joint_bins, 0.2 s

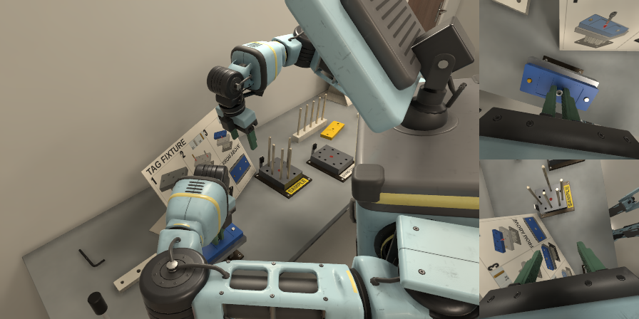R joints 124 33 -104 102 -72 101 3, 423 -195 275, -13 -25 -96, -89 46 0, 68. L joints 99 19 -99 99 85 -82 60, 424 44 109, 0 1 -100, -35 -94 -1, 12. Torso joints 498. Base. Camera 174 525 787, 27 -74 -61, -95 -33 -3

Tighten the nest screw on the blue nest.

129 128 128 128 128 128 128 157 132 128 124 130 129 132 46 0 127 128 128 128
